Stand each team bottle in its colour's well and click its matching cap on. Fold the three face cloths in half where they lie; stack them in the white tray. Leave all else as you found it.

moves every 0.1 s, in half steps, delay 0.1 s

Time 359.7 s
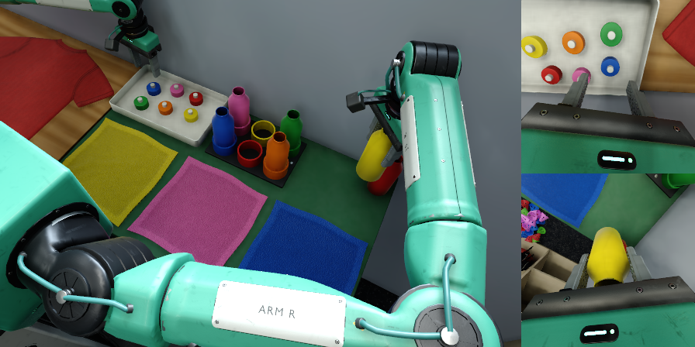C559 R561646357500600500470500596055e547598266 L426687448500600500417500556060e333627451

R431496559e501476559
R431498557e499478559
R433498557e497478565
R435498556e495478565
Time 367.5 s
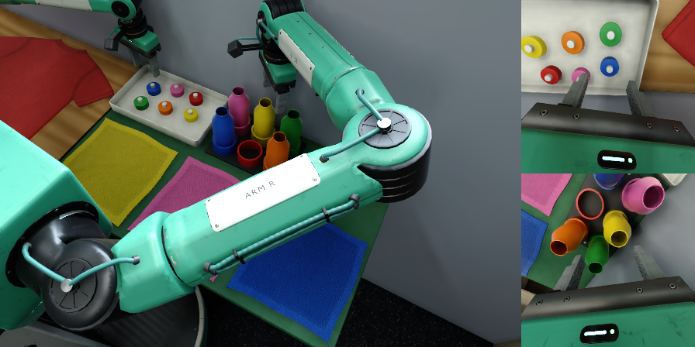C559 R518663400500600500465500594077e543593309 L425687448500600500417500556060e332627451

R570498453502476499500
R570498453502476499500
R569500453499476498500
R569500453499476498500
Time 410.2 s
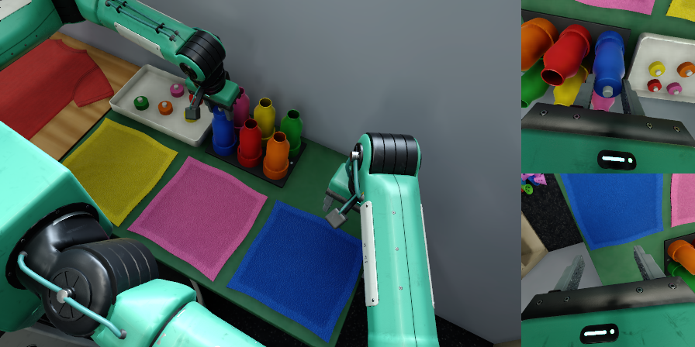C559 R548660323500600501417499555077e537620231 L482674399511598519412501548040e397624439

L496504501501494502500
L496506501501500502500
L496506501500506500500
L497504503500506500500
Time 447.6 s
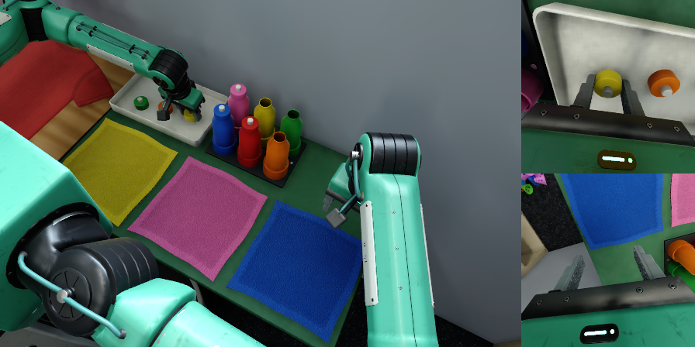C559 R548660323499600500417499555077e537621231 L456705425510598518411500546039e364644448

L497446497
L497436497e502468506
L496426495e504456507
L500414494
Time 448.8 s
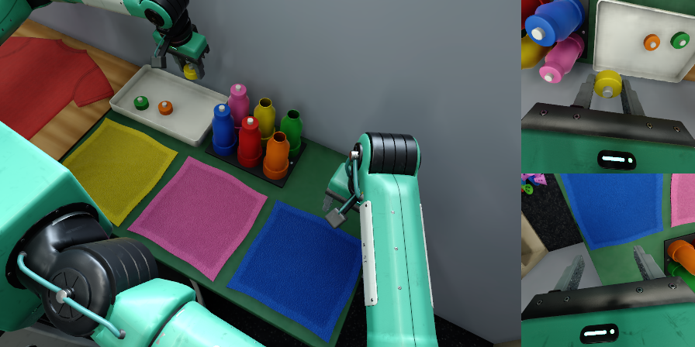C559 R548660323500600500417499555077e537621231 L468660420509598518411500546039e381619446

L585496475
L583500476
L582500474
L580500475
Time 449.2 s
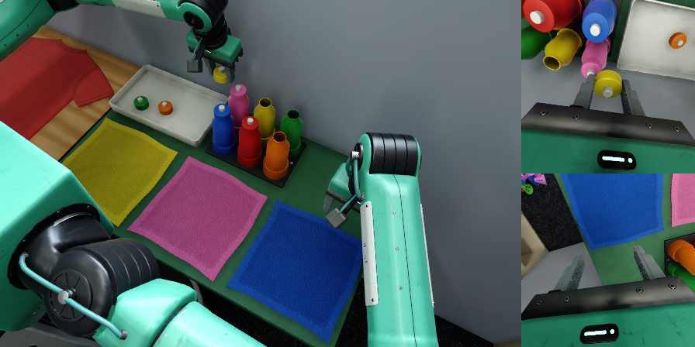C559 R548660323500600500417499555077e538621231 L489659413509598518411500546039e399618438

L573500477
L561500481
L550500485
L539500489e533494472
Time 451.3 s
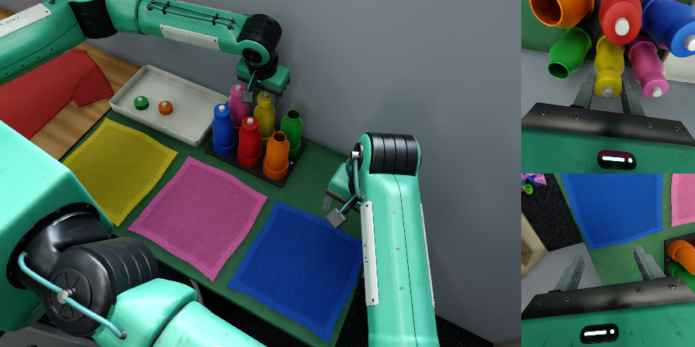C559 R548660323499600501417499555077e537620231 L509670407510598519411500546039e415623426

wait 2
L496502499
L496506501
L498506501
L497506499
L497506499
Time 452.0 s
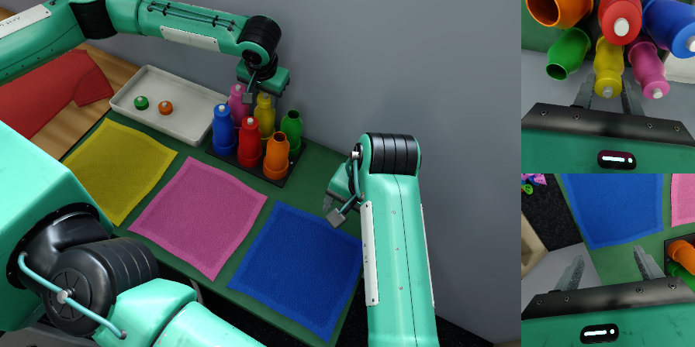C559 R548660323499600500417499555077e537620231 L509672407510598519411500546039e415624426

L497506499
L496506499
L496506499
L498506501
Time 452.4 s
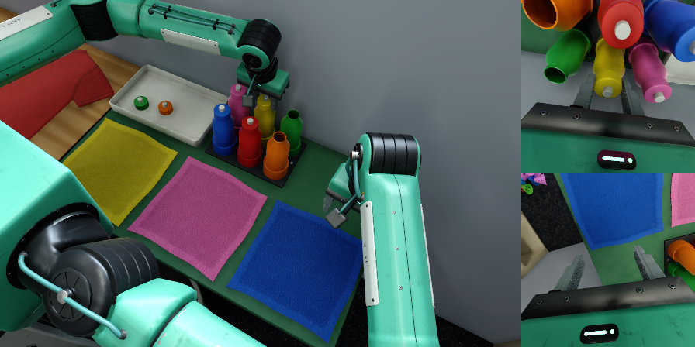C559 R548660323499600500417499555077e537620231 L509674407510598519411500546039e414625426

L497506499
L497508499
hold
hold
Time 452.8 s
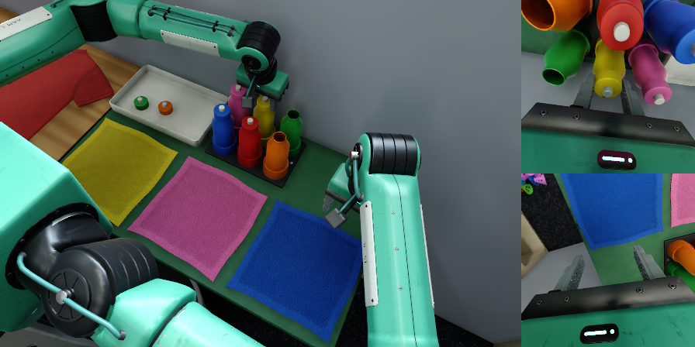C559 R548660323500600501417499555077e537620231 L508674407510598519411500546039e415626426

L498506501
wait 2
L498510501
L498514501
L498520501
L498522501
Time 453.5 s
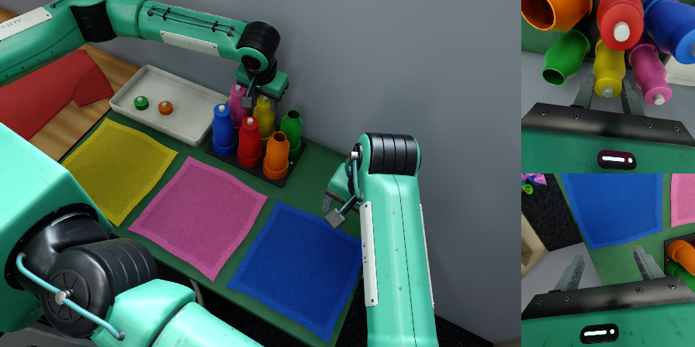C559 R548660322500600501417499555077e538620231 L508675407510598519411500546039e415626426

L498524501
L500524500
hold
L500526500
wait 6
L500504500
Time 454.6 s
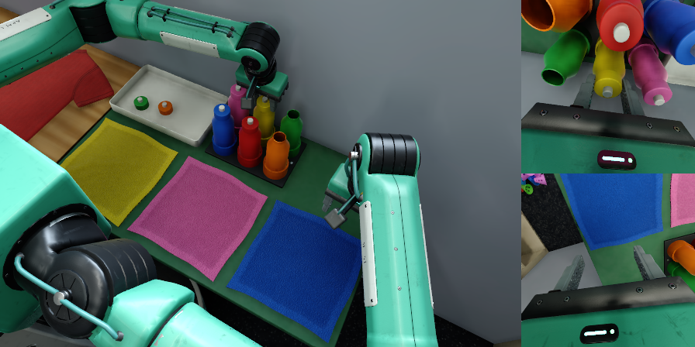C559 R548660322500600501417499555077e538620231 L508675407510598519411500546039e415626426

L500508500
L497502499
L495494498
hold
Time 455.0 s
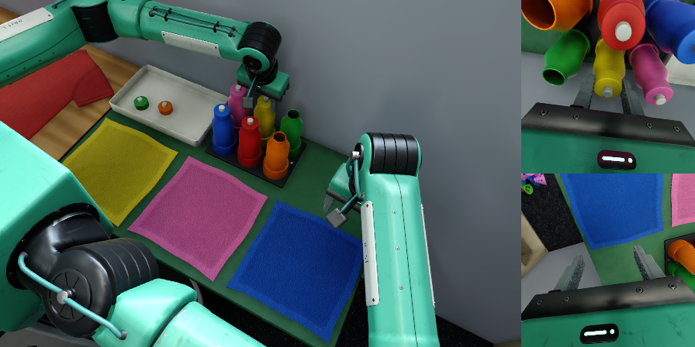C559 R548661323499600500417499555077e538621231 L509674407510598519411500546039e415626426

hold
L497496499
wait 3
L496500499
L496502499500500500520
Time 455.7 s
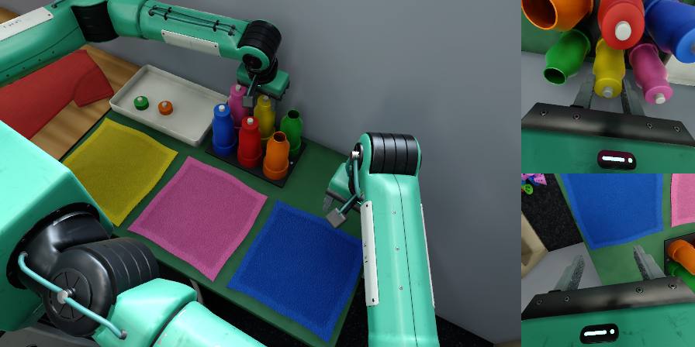C559 R548660323499600501417499555077e537620231 L509674407510598519411500546041e415626426

hold
hold
hold
hold
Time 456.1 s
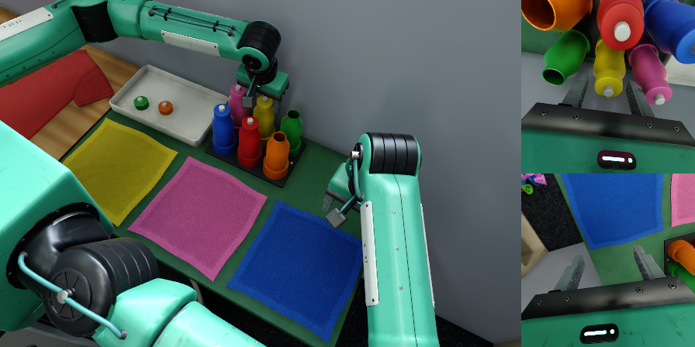C559 R548660323499600501417499555077e537620231 L509674407510598519411500546059e415626426

hold
L498492501
L497484499
L497474499
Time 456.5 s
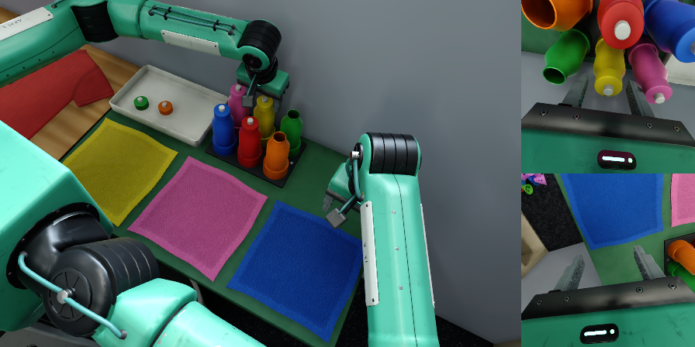C559 R548660323499600500417499555077e537620231 L509673407510598519411500546059e415625426

L496466499
L494458500
L488456502
L467462509
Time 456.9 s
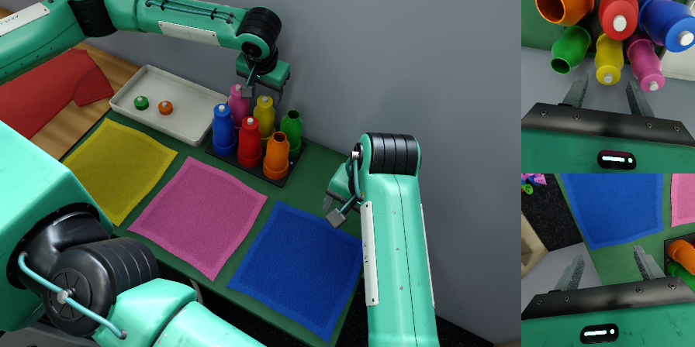C559 R548660323499600501417499555077e537620231 L507664408510598519411500546059e414621427

L446474514e458490533
L430486518e445496542
L420494519e437504545
Re501502502 L416498520e435506543
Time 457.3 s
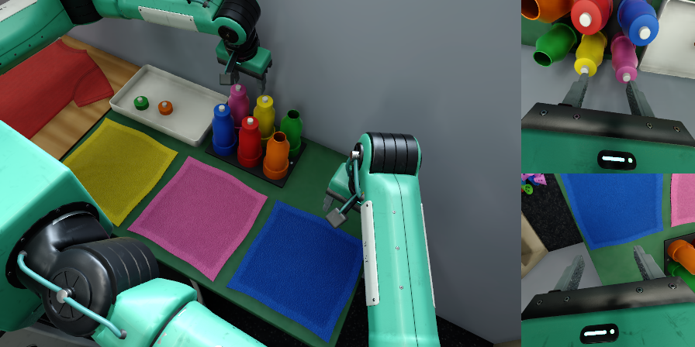C559 R548660323500600500417499555077e537619231 L491661412510598518411500546059e402620436

L414502521e429508541
L415498523e430504537
L413498523
L412498522
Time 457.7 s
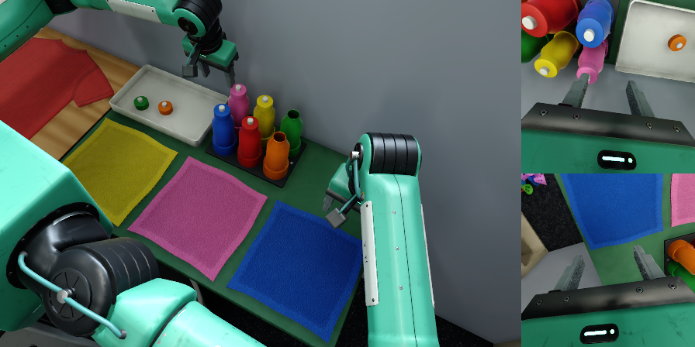C559 R548660323499600501417499555077e537621231 L473661417510598519411500546059e386621445

L414498521
L414500521
L415504523
L417514524
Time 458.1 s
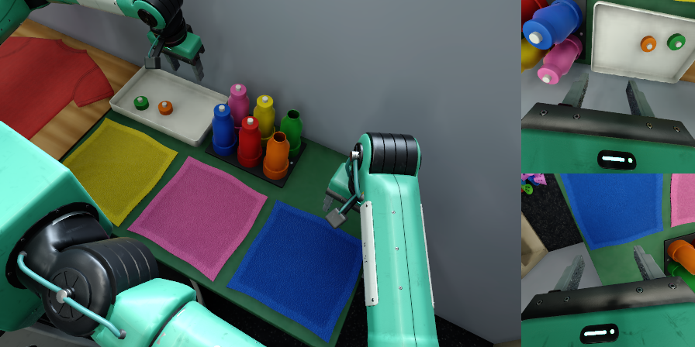C559 R548660323499600501417499555077e537621231 L457662421510598518411500546059e368623450

L422528525e418514513
Re501498504 L436546522e429520507
L448562522
L464572519
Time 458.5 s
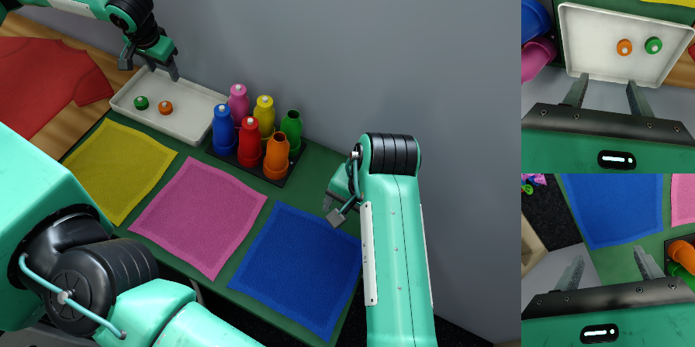C559 R548660323499600501417499555077e537620231 L441674427510598518411500546059e351628452

L472580518
L481578517
L482576515
L487570511
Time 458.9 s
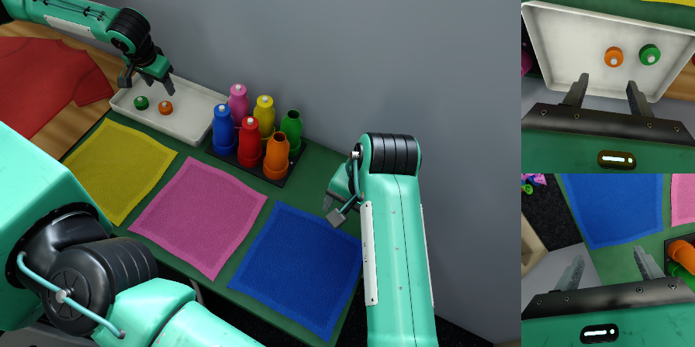C559 R548660323499600501417499555077e537621231 L437692431509598518411500546059e344638451

L492564507e490526495
L495558504e494522496
L497550503e499520496
L498540501
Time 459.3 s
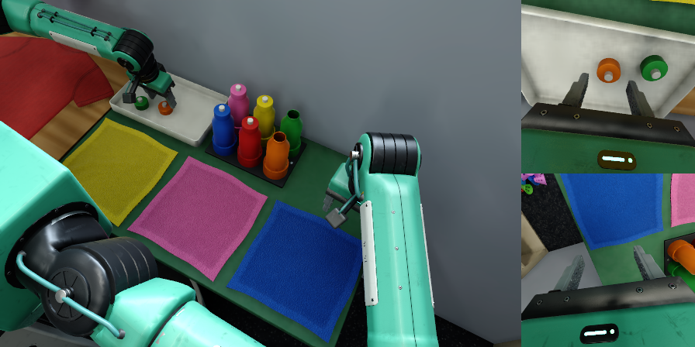C559 R548661323499600500417499555077e537621231 L437703431509598518411500546059e343643450

L500532500
L497524499
L497514499
L498506501
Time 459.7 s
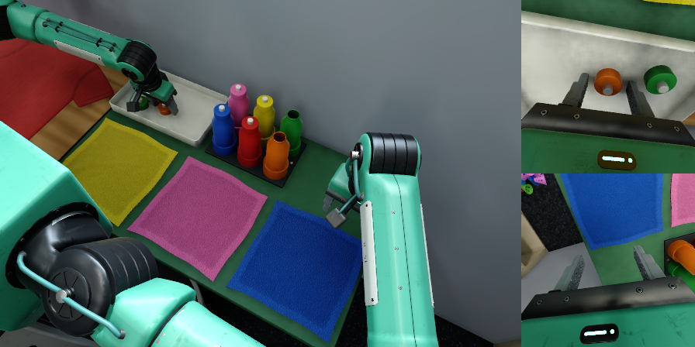C559 R548660323499600501417499555077e537621231 L437709431509598518411500546059e343646449

hold
hold
L497498499500502500460
L497498499500502500460
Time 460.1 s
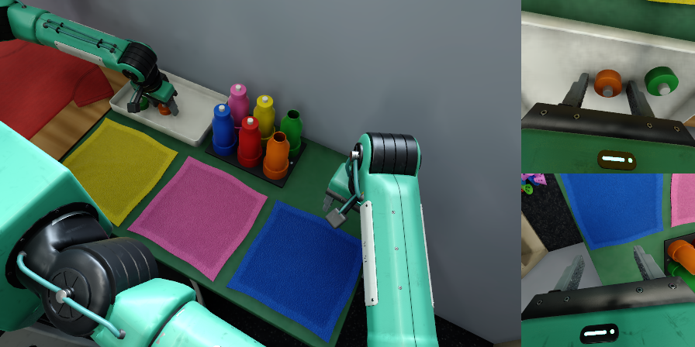C559 R548660323499600501417499555077e537621231 L437709432510598518412500547042e343646449

L497498499499500498460
L497500499499500498490
L498500501500500500490
L498500501500500500490
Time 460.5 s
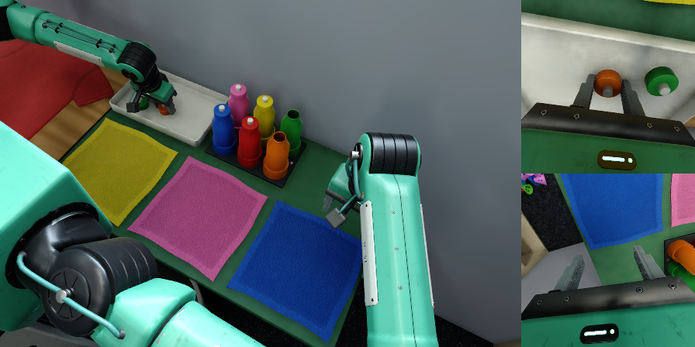C559 R548660323500600501417499555077e537621231 L437709432510598518412500547040e343646449

hold
L497500499500500500500
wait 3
L497492499
L497484499
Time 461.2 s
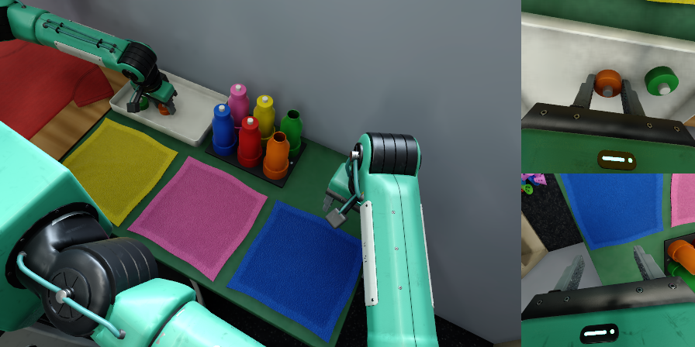C559 R548660323499600500417499555077e537621231 L437709431510598518412500547040e343646449

L497474499
L497466499
L497456497
L498450494
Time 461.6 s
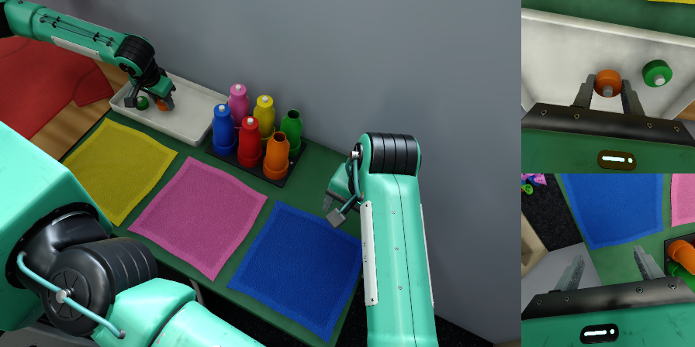C559 R548660323499600500417499555077e537621231 L437700431510598518412500547040e343643450

L504442492
L511434488e522464507
L519430481
L528426476
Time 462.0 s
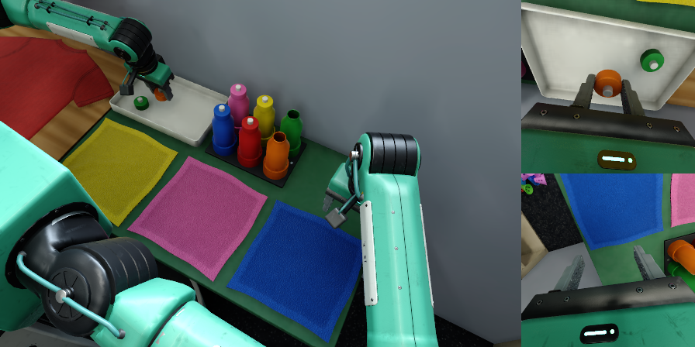C559 R548660323500600500417499555077e537621231 L440688428510598518412500547040e347636451

L533424474
L537426473
L540428469
L544430468
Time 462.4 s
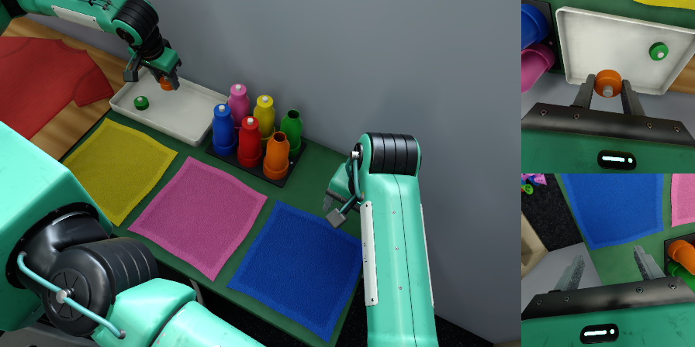C559 R548660323500600500417499555077e537621231 L448671422510598518412500547040e359629451

L549438464
Re501496504 L557448462e576466487
L564466459e580472481
L569478455
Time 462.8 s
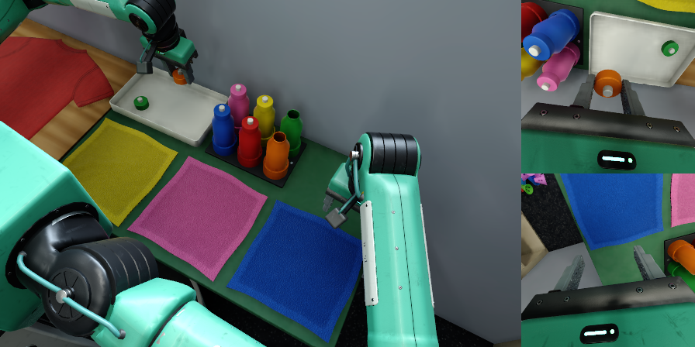C559 R548660323500600500417499555077e537620231 L464660413509598518412500547040e376622448

L573490454
L574496456
L574500456
L573500454
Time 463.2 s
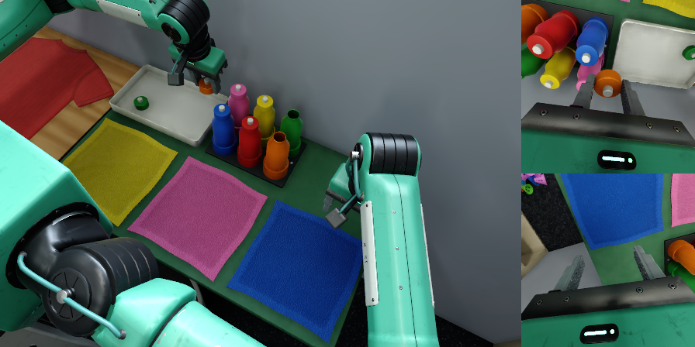C559 R548660323500600500417499555077e537620231 L481659403509598518412500547040e394621440

L573500454
L575500453e572492452
Re501498502 L571498455e569488449
L568498458e566490446
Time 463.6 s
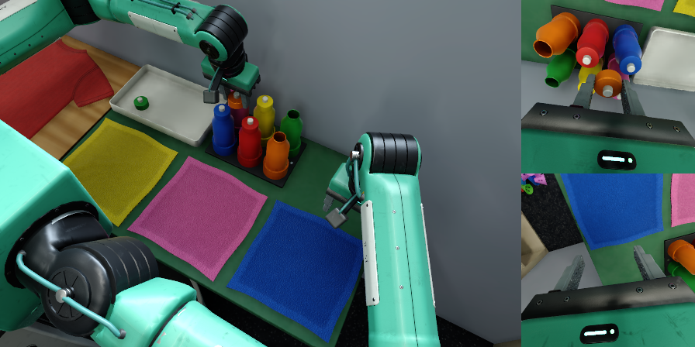C559 R548660323500600500417499555077e537620231 L496659394509598518412500547040e411619430

L563500462
L557498464
L548498469
L542498473
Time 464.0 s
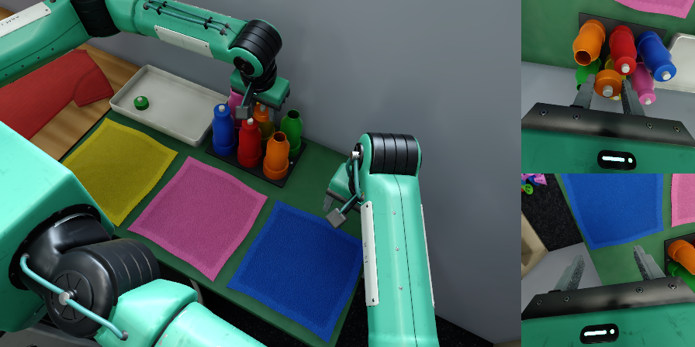C559 R548660323500600500417499555077e538621231 L510660385509598518412500547040e422618419

L535498478
L528500482
L519498487
L511498490
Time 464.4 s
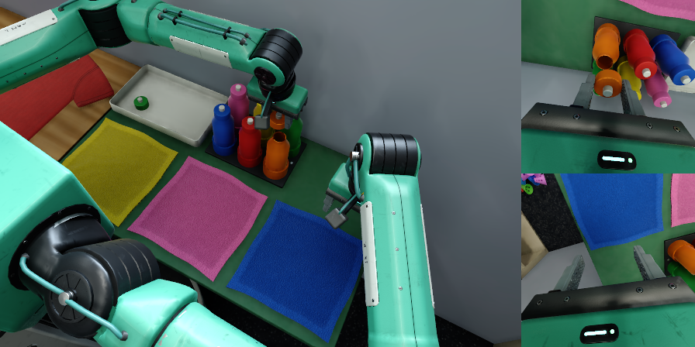C559 R548660323499600500417499555077e538621231 L517660382510598518412500547040e427618412

L504498494
hold
hold
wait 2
L496508499500498500500
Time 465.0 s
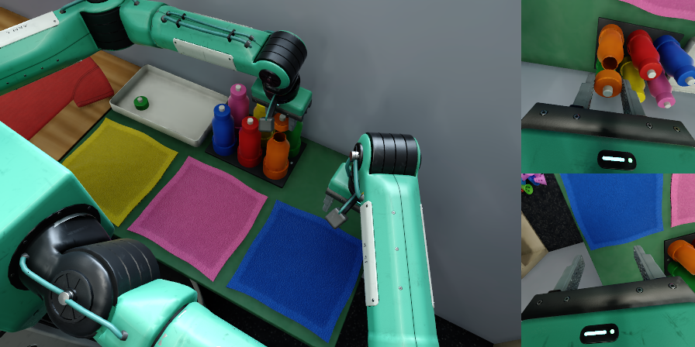C559 R548660323500600500417499555077e538621231 L517660381510598518412500547040e428618411

L495520498
L495532498
L496536499e501518502
L496532499e502512499
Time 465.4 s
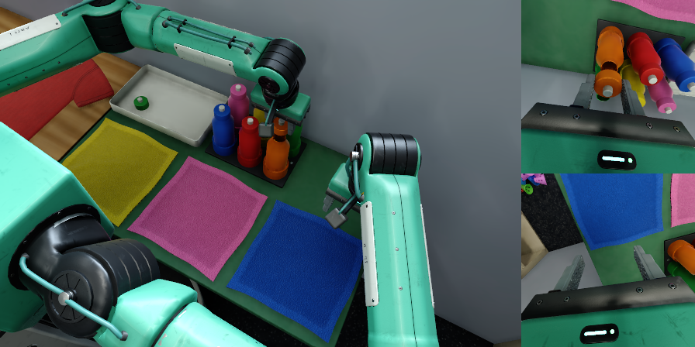C559 R548660323499600501417499555077e538620231 L517666381510598518411500546040e428621412

L496526499
L496514499
hold
hold
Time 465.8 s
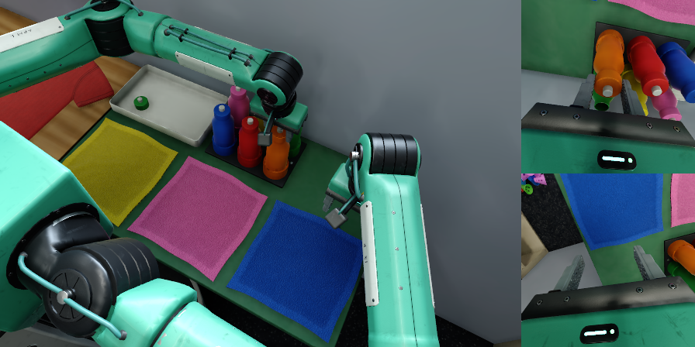C559 R548660323499600501417499555077e538620231 L517670381510598518411500546040e428623412

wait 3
L497500499
L499504498
L498506501
L498506501
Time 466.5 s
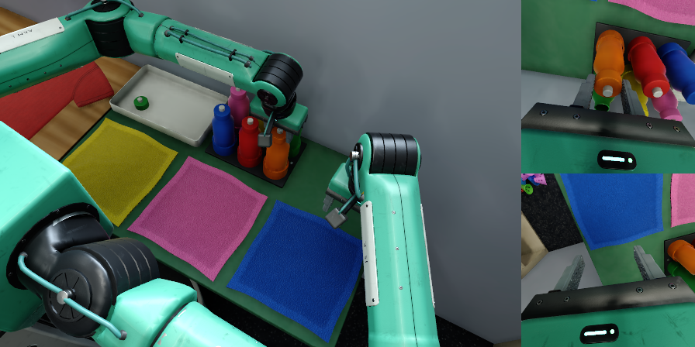C559 R548660323499600501417499555077e538620231 L517672381510598518411500546040e428623412

L497506499
L497506499
L496506499
L496506499
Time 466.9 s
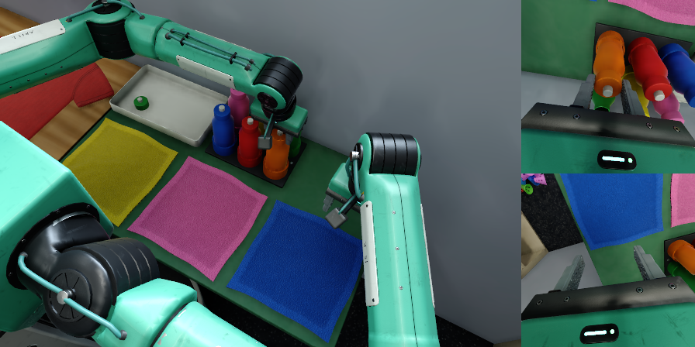C559 R548660323499600501417499555077e538620231 L517674381510598518411500546040e428625412

L497504499
L497504499
L497506499
L497508499
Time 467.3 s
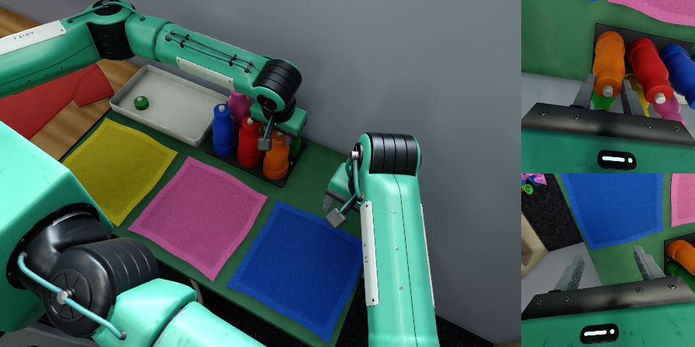C559 R548660323500600501417499555077e538620231 L517674381510598519411500546040e428625412

hold
hold
L498506501
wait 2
L498510501
L498514501
L497520499
L497522499
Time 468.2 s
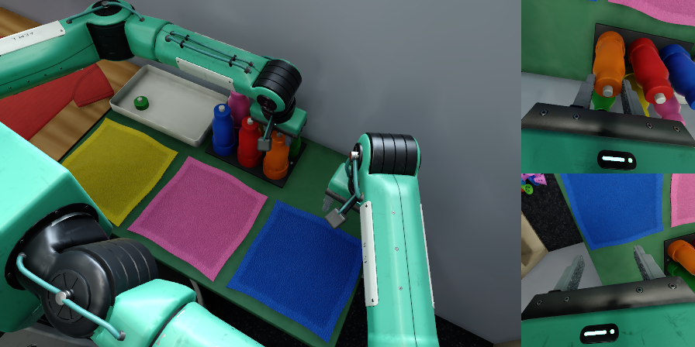C559 R548660322500600501417499555077e538620231 L517674381510598519411500546040e428625412

hold
L497522499
hold
L497524499
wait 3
L497524499
hold
hold
L498502501498500501500
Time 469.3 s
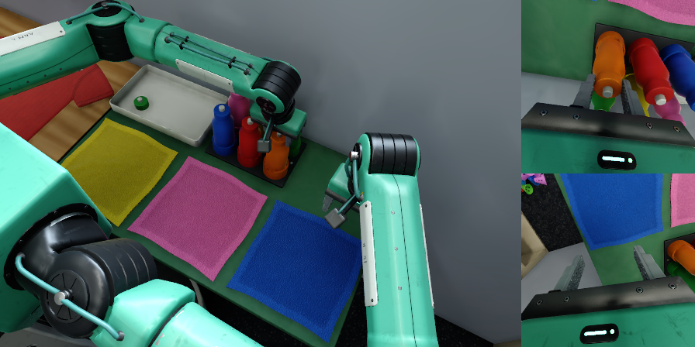C559 R548660322500600501417499555077e538620231 L517675381510598519411500546040e428626412

L498504501
L496498499
L495492498
L496490499
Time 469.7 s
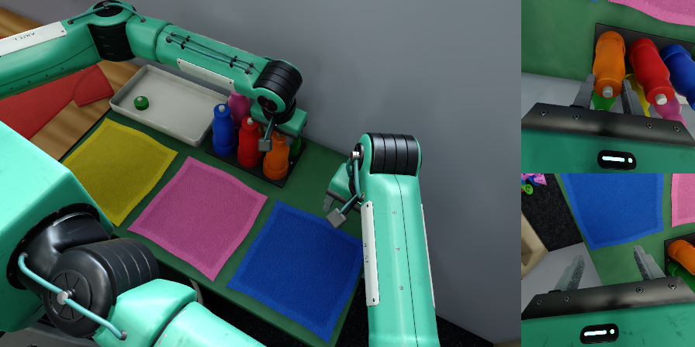C559 R548661323499600500417499555077e538620231 L517675381510598519411500546040e428626412

hold
hold
hold
hold
L497502499
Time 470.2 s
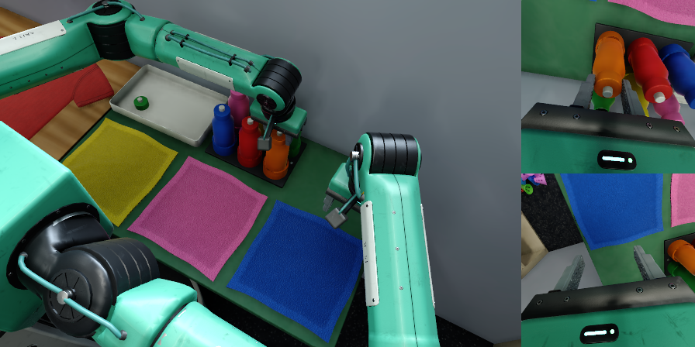C559 R548660323500600501417499555077e538620231 L517674381510598518411500546040e428625412

L497504499500500500519
L497504499
hold
hold
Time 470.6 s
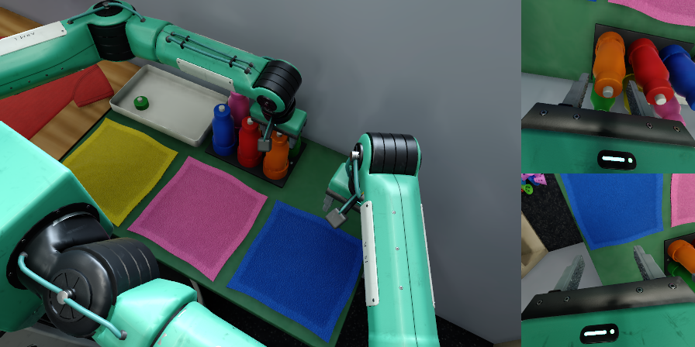C559 R548660323499600501417499555077e538620231 L517675381510598518411500546059e428626412

hold
hold
L496492501
L496486501
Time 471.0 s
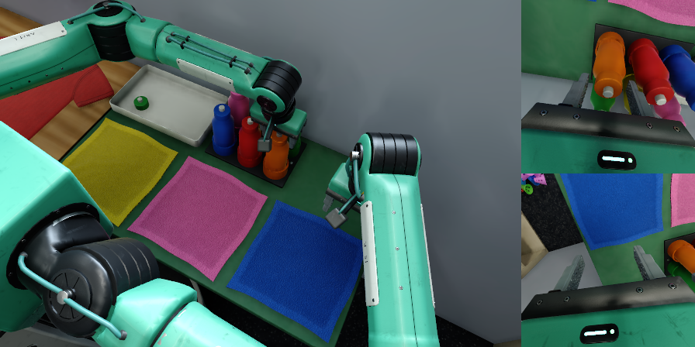C559 R548660323499600500417499555077e538620231 L517674381510598518411500546059e428626412

L497478499
L497472499
L496466499
L494462500
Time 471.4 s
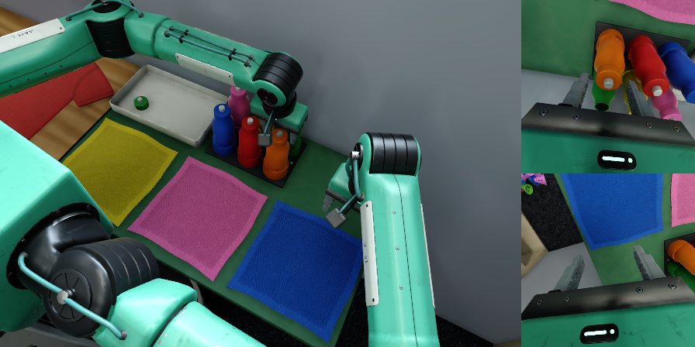C559 R548660323499600500417499555077e538620231 L517669381510598518411500546059e428623412

L483460506
L469462515
L455476522e470488536
L442490528e460494545
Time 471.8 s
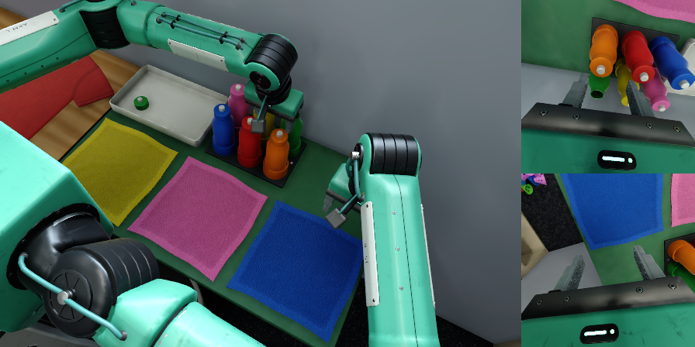C559 R548660323499600501417499555077e538620231 L509661385510598518411501546059e423619417

L433496533
L428498537
L424500538
L422500537
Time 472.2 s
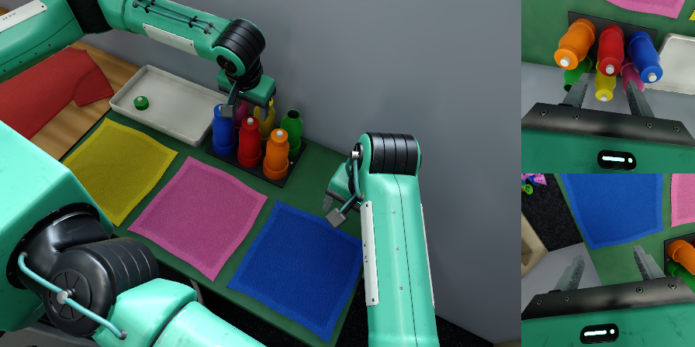C559 R548660323499600501417499555077e537620231 L496661392510598518411501546059e411621429

L422498537
L421498540e433502546
Re501498504 L419498540e426480544
L421498540e426468538
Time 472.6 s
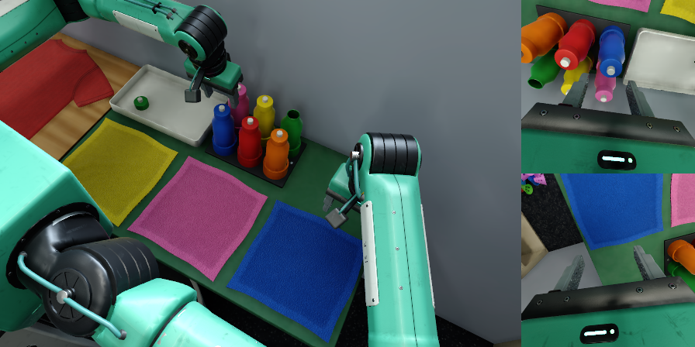C559 R548660323499600501417499555077e537620231 L479661401510598518411501546059e395620440

L421498540e425480534
L422498539
L420500538
L420500538
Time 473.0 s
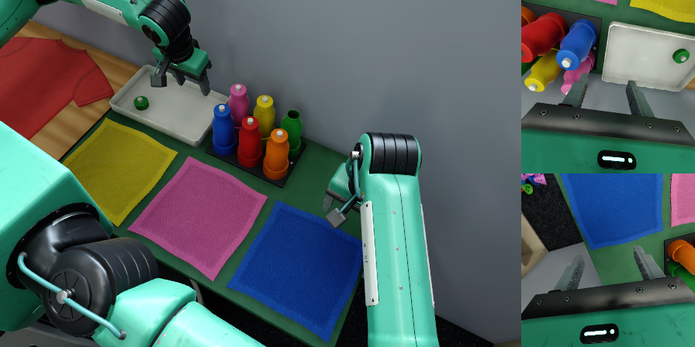C559 R548660323499600501417499555077e537621231 L461661410510598518411501546059e377618448

L421498540
L421498540
L421498540
L421500540501500502500e412502509
